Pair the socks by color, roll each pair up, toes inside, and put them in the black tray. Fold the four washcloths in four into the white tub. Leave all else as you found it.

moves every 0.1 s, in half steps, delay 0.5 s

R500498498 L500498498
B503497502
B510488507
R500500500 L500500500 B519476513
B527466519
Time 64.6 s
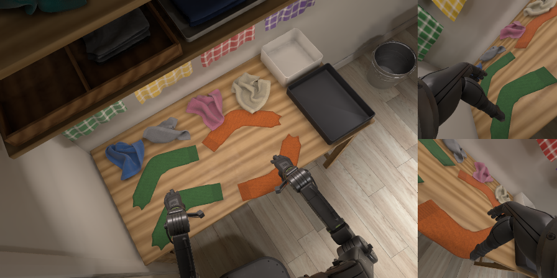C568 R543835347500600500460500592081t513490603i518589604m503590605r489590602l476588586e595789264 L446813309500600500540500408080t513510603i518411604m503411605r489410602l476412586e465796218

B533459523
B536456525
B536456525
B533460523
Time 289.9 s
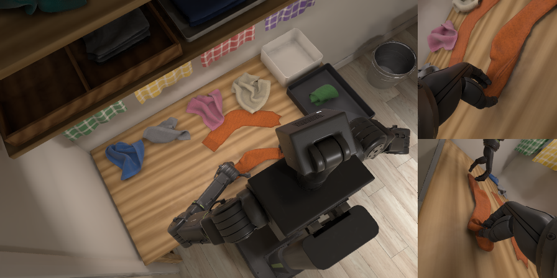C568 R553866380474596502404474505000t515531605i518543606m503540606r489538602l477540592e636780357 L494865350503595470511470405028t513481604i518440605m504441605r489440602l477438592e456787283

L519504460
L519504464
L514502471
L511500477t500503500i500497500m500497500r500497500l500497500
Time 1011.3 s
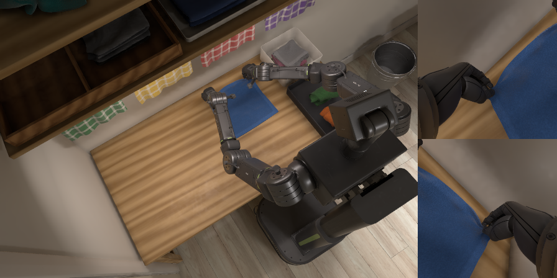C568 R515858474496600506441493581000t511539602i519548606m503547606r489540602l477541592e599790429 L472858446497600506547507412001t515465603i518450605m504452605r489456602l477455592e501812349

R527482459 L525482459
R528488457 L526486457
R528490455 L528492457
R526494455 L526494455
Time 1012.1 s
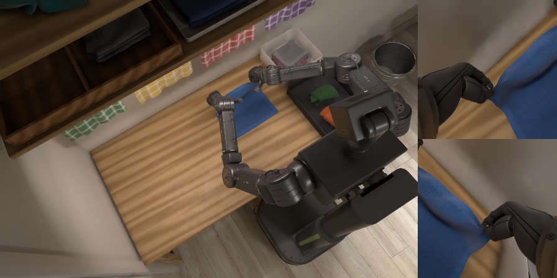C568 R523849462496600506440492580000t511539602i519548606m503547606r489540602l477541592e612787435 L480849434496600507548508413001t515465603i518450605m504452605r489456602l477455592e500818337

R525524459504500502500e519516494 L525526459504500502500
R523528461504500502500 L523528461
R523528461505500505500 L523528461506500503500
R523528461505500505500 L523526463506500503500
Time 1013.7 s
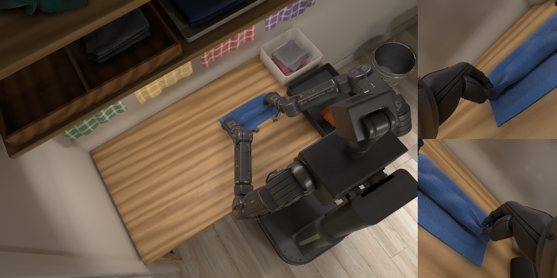C568 R538863437489598514441482579000t511539602i519548606m503547606r489540602l477541592e627799430 L495863410492599515548517414001t515465603i518450606m504451605r489456602l477455592e509827307

hold
hold
hold
R500500500
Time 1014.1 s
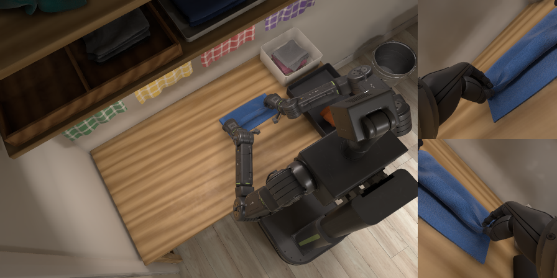C568 R539865436489598514441482579000t511539602i518548606m500547606r489540602l477541592e627800430 L495865409491598515547517414001t515465603i518450606m504452605r489456602l477455592e510827306

hold
Rt506525485
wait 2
R500500502 L500500500
R499500506
R497498510 L498500500
R499498508t506524486e493492505
Rt505517491i499485493m503492496r500503500l499503500 L500500498t499494498i500506498m500502499r500498500l500498500
R504498499t503503499i499493497m503496498r500507500l499505500 L503498494t498502501i500502499m500499500r500494500l500495500
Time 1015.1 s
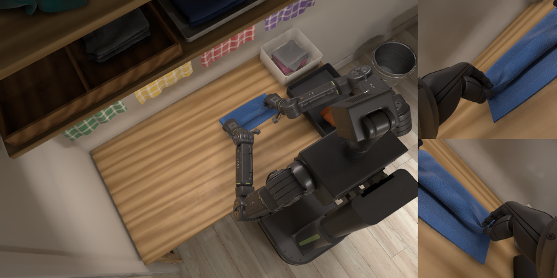C568 R538865437489598514441482579000t510539602i518548606m500547606r489539602l477541592e627800429 L495865409491598515547517414001t515465603i518450606m504452605r489456602l477455592e510827306

R507500493t502487502i499505499m503506499r500512500l499513500 L505498493t498510502i500496500m500494500r500491500l500493500
R507498491t502490503i498500499m502501499r500507500l500506500 L505498491t498508501i500498499m500497500r500494500
R507498489t502486502i499505499m501506499r500507500l501508500 L505498491t498512501i500492500m500492500r500492500l499490500
R505498491i500503500m500503500 L505498491t499503500i500498500m500498500r500497500l500496500
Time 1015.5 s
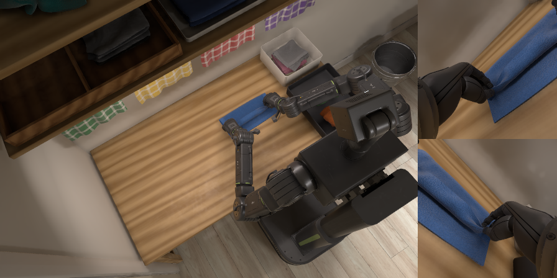C568 R538865438489598514441482579000t510539602i518548606m500547606r489539602l477541592e627800430 L495865409491598515547517414001t515465603i518450606m504452605r489456602l477455592e510827306

R505500491t500490500i500509500m500508500r500508500l500508500 L505498491t500506500i500494500m500494500r500493500l500493500
R505500491t500498500i500503500m500502500r500504500l500504500 L505498491t500502500i500498500m500498500r500497500l500497500
R507498491t500495500i500506500m500506500r500508500l500508500 L505500491t500507500i500493500m500493500r500492500l500492500
R507498491t500499500i500502500m500503500r500504500l500504500 L505500491t500502500i500498500m500498500r500498500l500498500
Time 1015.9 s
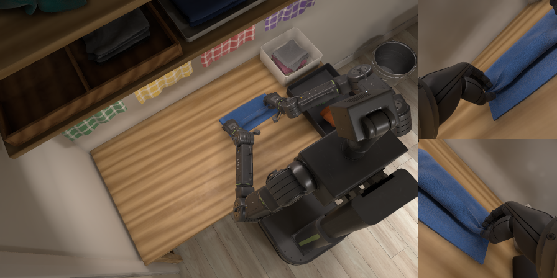C568 R539865437489598514441482579007t513530604i517550605m503550605r489549602l476550592e627799430 L496865408491599515547517414013t513473604i518448605m504447605r489448602l477448592e510827305

R507498491t500493500i500507500m500508500r500508500l500508500 L505498491t500507500i500494500m500494500r500494500l500494500
R505498491t500498500i500502500m500502500r500502500l500502500 L505498491t500502500i500498500m500499500r500498500l500498500
R505498493t500494500i500506500m500506500r500506500l500506500 L505498491t500507500i500493500m500494500r500493500l500493499
R507498493t500498500i500502500m500502500r500502500l500502500 L505498491t500502500i500498500m500498500r500498500l500498499
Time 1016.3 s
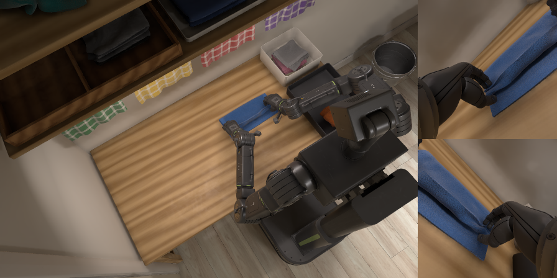C568 R540865436489598514441482579023t513521604i517557605m503556605r489556602l477558592e628800430 L496864406491598515547517414024t512479605i518442605m504442605r489442602l477440592e510827304

R507498491t500493500i500507500m500507500r500507500l500507499 L505498491t500507500i500494500m500493500r500494500l500494500
R507498491t500491500i500509500m500509500r500509500l501507500 L505498491t500508500i500492500m500492500r500493500l501495501
Li500493500
Rt500495500
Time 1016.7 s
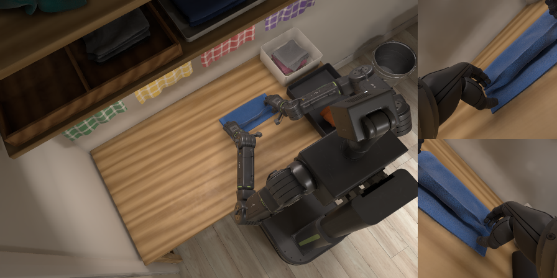C568 R541864435489598514441482579033t513516604i517562605m503562605r489563602l477565592e628800430 L497864405491598515547517414035t512484605i518437605m504437605r489436602l477434592e511827303

Rl500501500 Ll500498499
hold
hold
hold
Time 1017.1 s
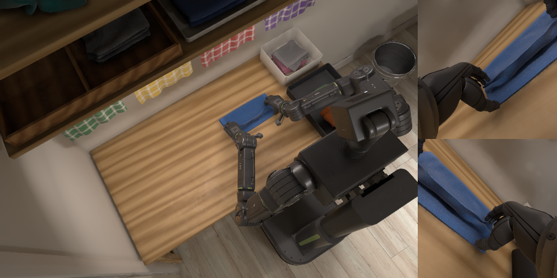C568 R542864433489598514441482579050t513508605i517571605m503571605r489572602l477574592e629800430 L498864404491599515547517414051t512492605i518428605m504428605r489428603l477427592e511827301

R503498494 L500502500498500498500
R505498491 L500504502495500495500
R510498485 L499506506491500495500
R510498481 L499506506491500495500
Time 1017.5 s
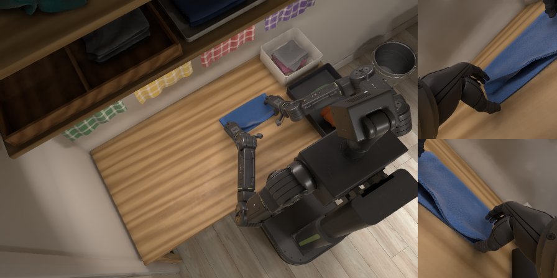C568 R542864433489598514441482579056t513505605i517573605m503574605r489574602l477575592e629800429 L498864403491599515547517414056t512495605i518426605m504426605r489427603l477425591e511827301

R510498481 L499506506491500495500
R510496483 L500504504491500495500
R510498485 L502504498
R508496487 L505502493
R505488493e499492506 L510500487
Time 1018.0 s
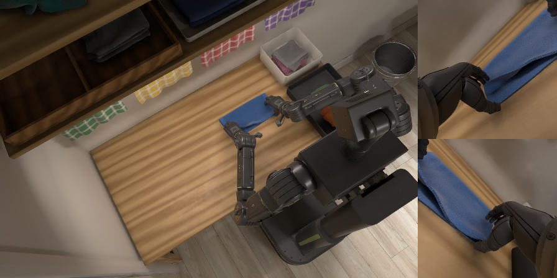C568 R542864432489598514441482579056t513505605i517573605m503574605r489574602l477575592e630801429 L498865404493599512548514413056t512495605i518426605m504426605r489427603l477425591e510827303

R504474497 L512498481
R504458500 L513498479
R506448501 L513498477
R506444501 L513498477
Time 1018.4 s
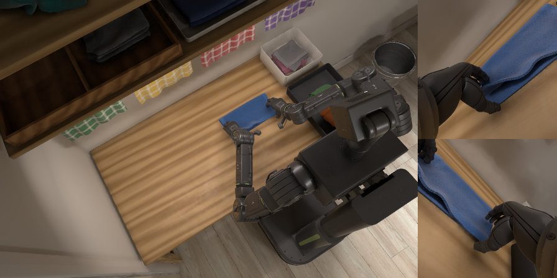C568 R544864430489598514441482579056t513505605i517573605m503574605r489574602l477575592e631801429 L498866405496600507548508413056t512495605i518426605m504426605r489427603l477425591e509827305

R506446503 L513498477
R504456500 L513498477
R504468500 L513498479
R502480500 L513498479
